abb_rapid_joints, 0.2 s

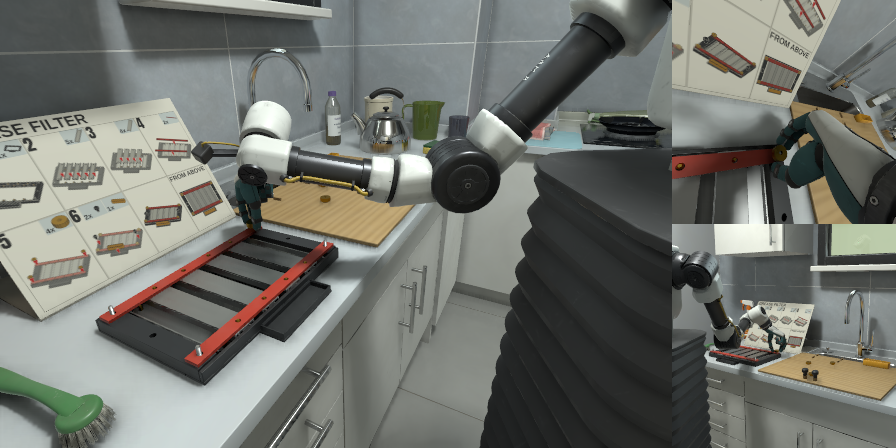R joints 34 3 69 -29 -82 59, 580 -340 46, 0 1 -100, 48 -88 -1, 27, tips 14 26 124, 24 68 125, 6 67 126, -10 41 59, -22 40 53. Torso joints 356. Base. Camera 396 349 359, 2 -90 -43, -100 -1 -2
MoveAbsJ [33.9,2.6,68.9,-29.3,-82.1,59.4], vmax, fine, tool0;
g_MoveTo 26.9;
Set_thumb [14.3,25.7,124.1];
Set_index [23.7,67.8,125.4];
Set_middle [5.6,67.4,125.5];
Set_ring [-9.9,40.9,58.6];
Set_little [-21.5,40.3,53.0];
Set_torso [356.4];
Set_base [0.0,0.0,0.0];

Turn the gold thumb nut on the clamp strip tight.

MoveAbsJ [28.1,8.6,80.4,-8.8,-74.3,27.8], vmax, fine, tool0;
g_MoveTo 27.0;
Set_thumb [14.4,25.5,124.0];
Set_index [23.6,67.4,125.4];
Set_middle [5.7,67.7,125.5];
Set_ring [-9.9,41.3,63.5];
Set_little [-20.8,39.3,56.2];
Set_base [-0.1,0.0,0.0];
